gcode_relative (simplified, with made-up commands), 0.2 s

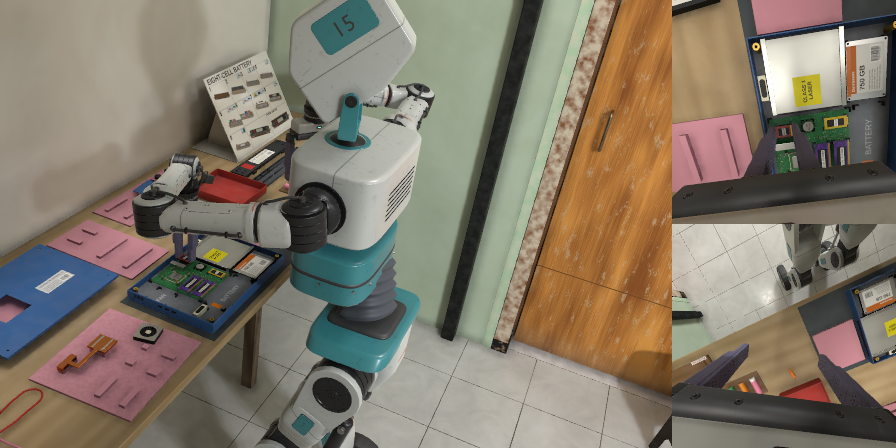R 304 -355 175, 0 0 -100, 55 83 0, 128. L 466 27 41, -1 -1 -100, -100 1 1, 29. Base. Camera -409 1313 1094, 29 -81 -51, -91 -40 12

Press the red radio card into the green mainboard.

T2 G91 G1 X0.0 Y-0.4 Z-5.1 A0.3 B-0.3 C0.0 S17.9
